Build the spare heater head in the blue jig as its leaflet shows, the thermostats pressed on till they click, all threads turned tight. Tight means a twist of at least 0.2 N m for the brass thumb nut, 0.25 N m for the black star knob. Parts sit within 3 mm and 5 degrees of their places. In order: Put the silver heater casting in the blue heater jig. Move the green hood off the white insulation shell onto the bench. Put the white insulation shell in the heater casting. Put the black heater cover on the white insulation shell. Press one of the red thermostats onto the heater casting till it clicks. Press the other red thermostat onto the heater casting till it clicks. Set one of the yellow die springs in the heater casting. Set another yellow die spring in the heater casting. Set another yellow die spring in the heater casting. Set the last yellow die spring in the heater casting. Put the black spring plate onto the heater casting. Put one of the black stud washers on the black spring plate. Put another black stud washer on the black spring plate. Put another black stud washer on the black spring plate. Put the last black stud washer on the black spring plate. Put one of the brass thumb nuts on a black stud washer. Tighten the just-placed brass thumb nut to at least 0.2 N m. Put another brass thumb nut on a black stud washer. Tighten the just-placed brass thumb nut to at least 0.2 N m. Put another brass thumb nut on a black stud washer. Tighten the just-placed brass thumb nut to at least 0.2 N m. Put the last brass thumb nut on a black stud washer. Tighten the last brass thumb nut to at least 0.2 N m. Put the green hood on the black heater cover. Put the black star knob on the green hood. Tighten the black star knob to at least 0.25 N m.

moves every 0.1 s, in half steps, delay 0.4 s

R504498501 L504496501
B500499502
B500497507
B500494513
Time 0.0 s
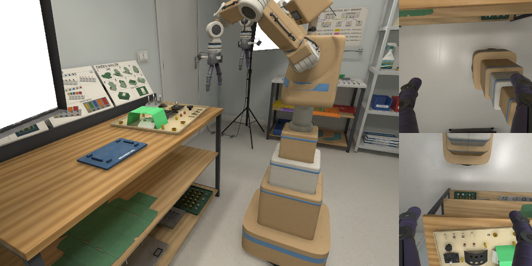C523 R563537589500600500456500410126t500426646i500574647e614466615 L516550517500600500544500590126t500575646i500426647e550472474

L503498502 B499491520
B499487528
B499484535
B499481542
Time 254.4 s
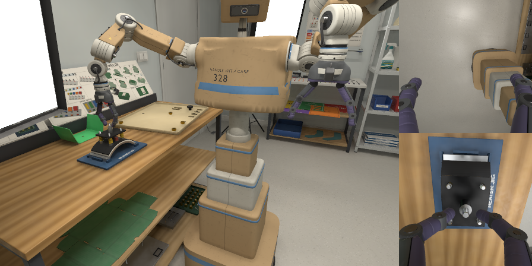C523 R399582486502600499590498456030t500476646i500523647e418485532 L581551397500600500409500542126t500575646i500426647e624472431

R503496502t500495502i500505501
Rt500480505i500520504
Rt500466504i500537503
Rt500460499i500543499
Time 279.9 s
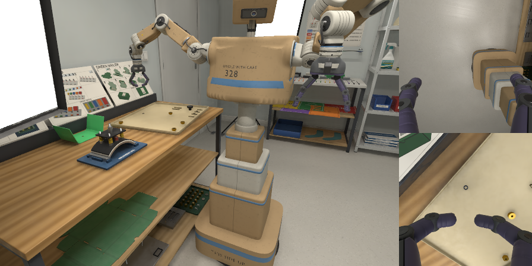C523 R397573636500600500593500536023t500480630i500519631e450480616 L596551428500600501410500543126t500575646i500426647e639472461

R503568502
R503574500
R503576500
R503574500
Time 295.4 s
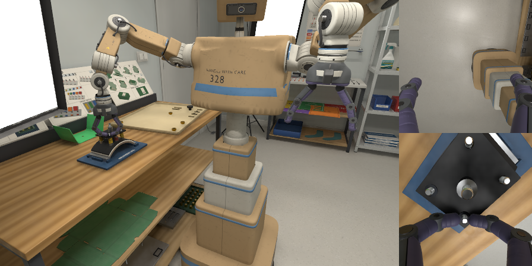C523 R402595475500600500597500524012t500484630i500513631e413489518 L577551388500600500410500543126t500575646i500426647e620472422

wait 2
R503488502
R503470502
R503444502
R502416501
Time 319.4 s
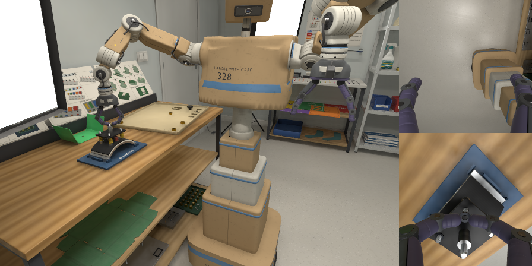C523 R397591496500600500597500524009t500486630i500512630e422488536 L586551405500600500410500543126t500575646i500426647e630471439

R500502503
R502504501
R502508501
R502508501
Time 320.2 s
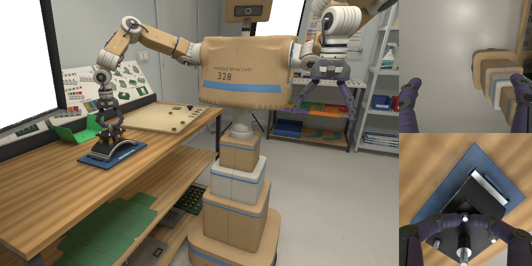C523 R397595496500600500597500524009t500486630i500512630e422490535 L586551405500600500410500543126t500575646i500426647e630471439

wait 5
Rt500502499i500496499
Rt500501500i500499500
Rt500499500i500501500
Rt500496500i500504500
Rt500494500i500507500
Rt500494500i500508500
Rt500495500i500507500
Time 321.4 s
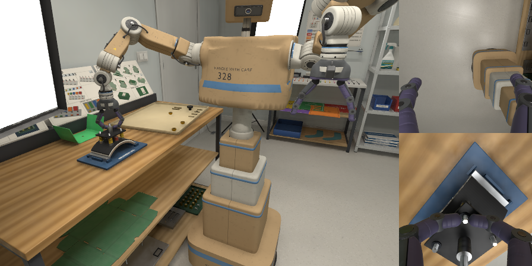C523 R397595496500600500597500524009t500486630i500512630e422490535 L586551405500600500410500543126t500575646i500426647e629471439

Rt500496500i500505500
R503492502t500498501i500501501
R503478502t500501501
R502456501t500502500i500498500
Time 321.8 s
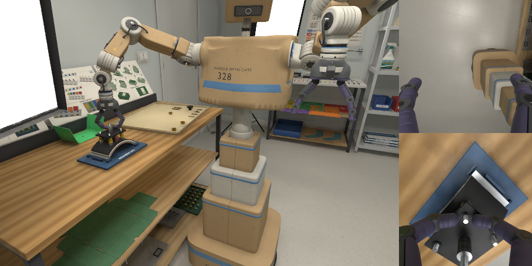C523 R397595496500600500597500524022t500480630i500519630e422490535 L586551405500600500410500543126t500575646i500426647e629471439

R503430500
R506414502500504500500
R516422505501520498500
R527436508501540498500i500501500
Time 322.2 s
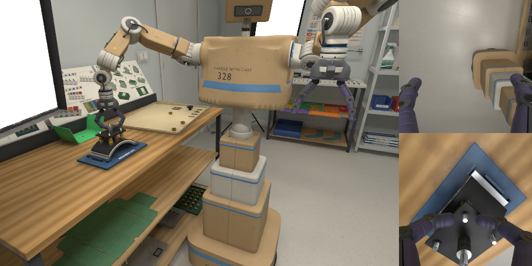C523 R397592496500600500597500524024t500479630i500520631e422488536 L586551405500600500410500543126t500575646i500426647e630471439

R537458510503558500500
R543474512502570501500
R546488512500574500500
R548492513498576499500
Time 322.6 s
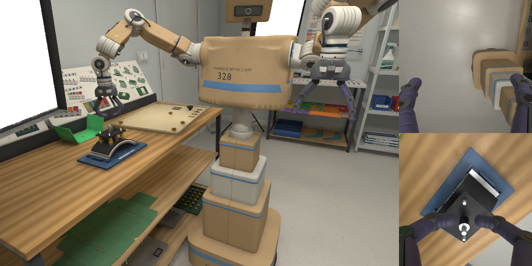C523 R398578497500600500599500515023t500480630i500519630e426480541 L586551405500600500410500543126t500575646i500426647e629471439

R548496513500576497500
R548498513501576498500
R549498511501578498500
R549496511501578498500i500499500
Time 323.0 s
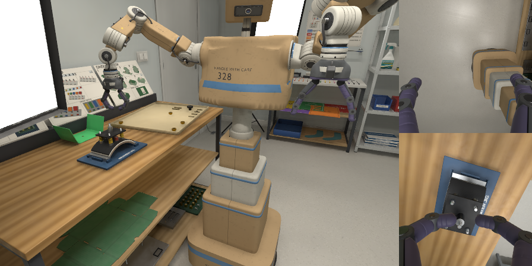C523 R407573499499600500594501466024t500480630i500520630e425479548 L586551405500600500410500543126t500575646i500426647e629471439

R550496513501578498500
R548498513500576500500
R545498513498574499500
R542498511498568499500
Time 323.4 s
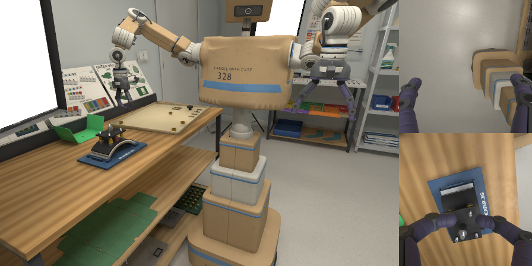C523 R418573501500600500557500418024t500480630i500520630e424480551 L586551405500600500410500543126t500575646i500426647e629471439

R536498509500554497500
R525496506501536498500
R512496504501518498500
hold
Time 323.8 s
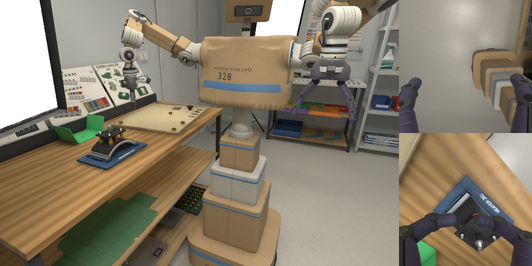C523 R426573503500600500514500401023t500480630i500520630e424481554 L586551405500600500410500543126t500575646i500426647e629471439

hold
hold
B496500500
B489500500
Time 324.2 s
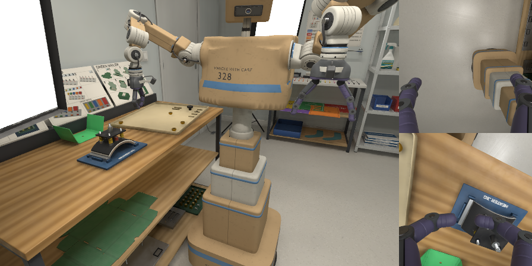C523 R430573504500600500491500400023t500480630i500520630e424481554 L586551405500600500410500543126t500575646i500426647e629471439

B481500500
B473500500
B465500500
B458500500
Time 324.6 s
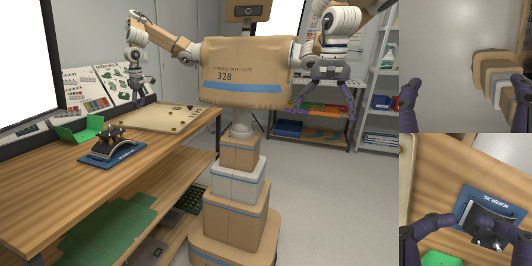C523 R430573505501600500492500400023t500480630i500520630e425481556 L587551406500600501410500543126t500575646i500426647e630471441

B452500500
B446499500
B441499500
B437500500
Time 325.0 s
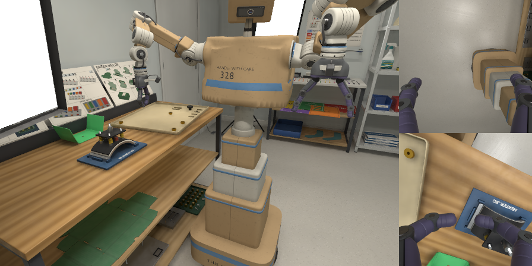C523 R436573518501600500492500400023t500480630i500520630e431481568 L593550419500600500410500543126t500575646i500426647e637471453

B433500500
B429500500
B427499500
B424499500
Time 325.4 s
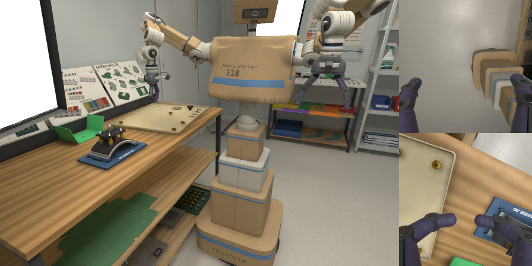C523 R445573537501600500492500400023t500480630i500520630e441481590 L602550438500600500410500543126t500575646i500426647e647471475

B423500500
B424500500
B426500500
B428499500
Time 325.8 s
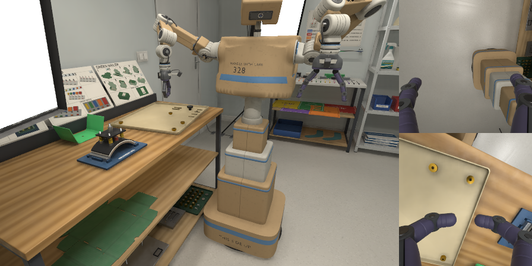C523 R459573567501600500492500400023t500480630i500520630e453481617 L616551468500600501410500543126t500575646i500426647e659471502

B430499500
B435500500
B439500500
B444500500
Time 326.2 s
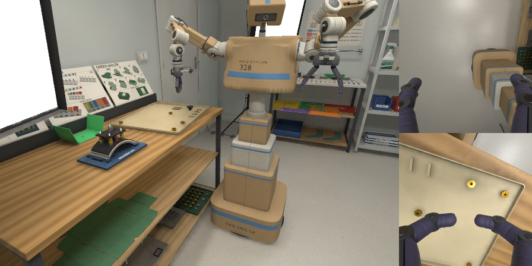C523 R473573595501600500492500400023t500480630i500520630e467481645 L629551496500600500410500543126t500575646i500426647e672471530

B449500500
B454500500
B462499500
B469499500
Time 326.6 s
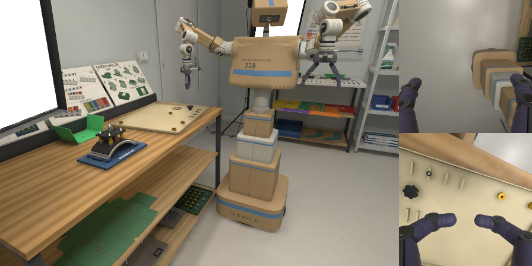C523 R483573619500600500492500400023t500480630i500520630e477481668 L640551520500600500410500543126t500575646i500426647e683472553

B476500500
B485500500
B492500500
R502498501
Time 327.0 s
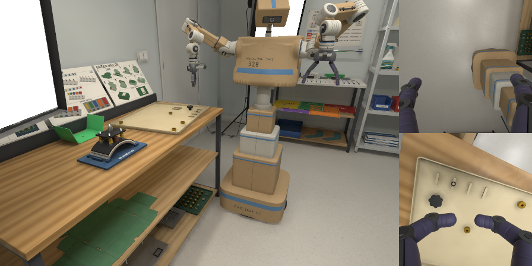C523 R490573634500600500492500400023t500480630i500520630e484481683 L647551535500600500410500543126t500575646i500426647e689472568

hold
hold
hold
R504516505
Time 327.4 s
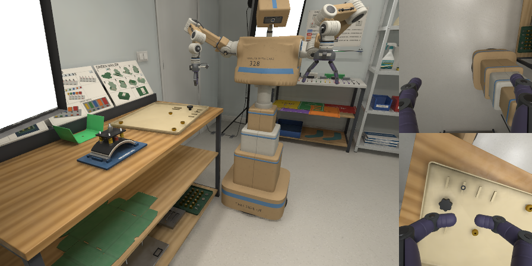C523 R492573637501600500492500400023t500480630i500520630e486481687 L649551539500600500410500543126t500575646i500426647e691472572

R502540504
R502560504
R501568506
R502574507
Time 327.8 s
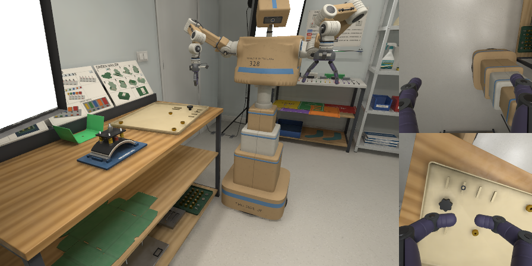C523 R492574638501600500492500400023t500480630i500520630e486481687 L649551539500600500410500543126t500575646i500426647e692471572

R504576508
R502574507
R502572507499502502500
R502572507
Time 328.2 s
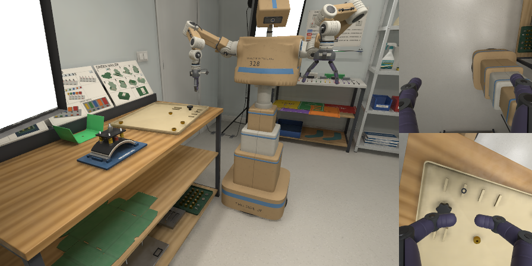C523 R492589638501600501492501400023t500480630i500519630e483488682 L649551539500600500410500543126t500575646i500426647e692471572

R502572504
R502566504
R503558502
R502540501e501520476
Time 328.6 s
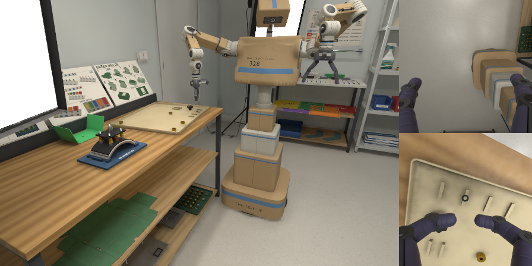C523 R493605639500600501491501400023t500480630i500519630e480496676 L649551539500600500410500543126t500575646i500426647e692471572

R502528501e504510475
R502512501e502504487
R502504501e502502491
hold
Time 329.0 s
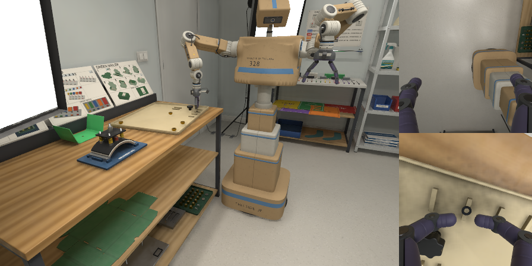C523 R493618639500600501491501400023t500480630i500519630e480503670 L649551539500600500410500543126t500575646i500426647e692472572

hold
hold
R500496500t500505500i500495500
hold
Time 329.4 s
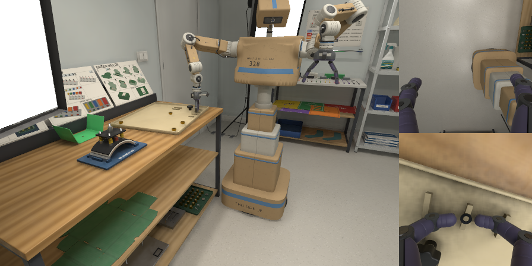C523 R493620639500600500491500400023t500480630i500519630e480504668 L649550539500600500410500543126t500575646i500426647e692471572

Ri500495500
Rt500503500i500495500
hold
Rt500503500i500499500
